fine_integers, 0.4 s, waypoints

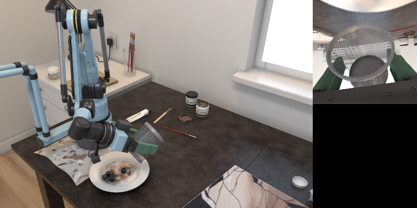R 266 -7 117, 37 80 -47, -93 36 -10, 82. Camera 751 -505 641, -58 65 -49, 75 67 0
26586,-684,11722,-12525,17188,6223,8189

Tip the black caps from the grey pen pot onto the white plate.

31137,4728,12722,-16658,13808,2635,7192
